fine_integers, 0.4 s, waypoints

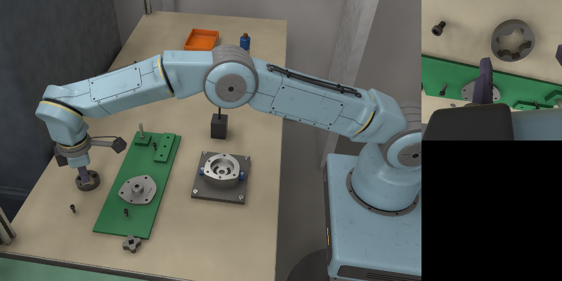R 747 137 53, 0 1 -100, 50 -87 -1, 69. Camera 364 688 727, 12 -72 -68, -99 -17 0
74704,13734,5253,-30287,-8086,22,6900

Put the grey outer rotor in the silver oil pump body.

74497,13744,1994,-30377,-8121,44,6899
